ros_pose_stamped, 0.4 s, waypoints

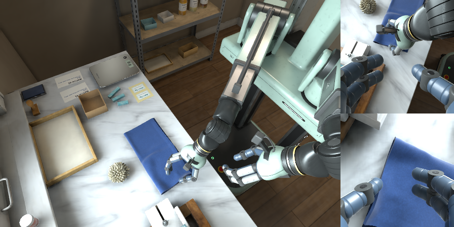R 642 100 43, 57 -2 -82, 38 -88 28, 37, tips 0 -27 145, 12 26 147, -12 26 146. L 540 214 262, 31 -50 -81, -93 -34 -15, 36, tips 0 27 146, 12 -25 147, -12 -25 147. Camera 808 304 810, -31 -48 -82, -85 52 2
right_pose: {position: {x: 0.6421, y: 0.0998, z: 0.0430}, orientation: {x: 0.926, y: 0.230, z: 0.290, w: 0.080}}
right_gripper: {position: 0.0365}
right_thumb: {thumb_x: 0.0000, thumb_y: -0.0273, thumb_z: 0.1453}
right_index: {index_x: 0.0115, index_y: 0.0263, index_z: 0.1466}
right_middle: {middle_x: -0.0115, middle_y: 0.0263, middle_z: 0.1463}
left_pose: {position: {x: 0.5402, y: 0.2141, z: 0.2619}, orientation: {x: 0.765, y: -0.565, z: 0.288, w: 0.115}}
left_gripper: {position: 0.0356}
left_thumb: {thumb_x: 0.0000, thumb_y: 0.0273, thumb_z: 0.1456}
left_index: {index_x: 0.0115, index_y: -0.0255, index_z: 0.1468}
left_middle: {middle_x: -0.0115, middle_y: -0.0255, middle_z: 0.1468}

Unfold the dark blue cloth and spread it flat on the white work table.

right_pose: {position: {x: 0.6554, y: 0.0846, z: 0.0717}, orientation: {x: 0.926, y: 0.230, z: 0.290, w: 0.080}}
right_gripper: {position: 0.0911}
right_thumb: {thumb_x: 0.0000, thumb_y: -0.0559, thumb_z: 0.1453}
right_index: {index_x: 0.0115, index_y: 0.0549, index_z: 0.1466}
right_middle: {middle_x: -0.0115, middle_y: 0.0549, middle_z: 0.1463}
left_pose: {position: {x: 0.5400, y: 0.2140, z: 0.2620}, orientation: {x: 0.765, y: -0.565, z: 0.288, w: 0.115}}
left_gripper: {position: 0.0365}
left_thumb: {thumb_x: 0.0000, thumb_y: 0.0270, thumb_z: 0.1460}
left_index: {index_x: 0.0115, index_y: -0.0258, index_z: 0.1468}
left_middle: {middle_x: -0.0115, middle_y: -0.0258, middle_z: 0.1468}
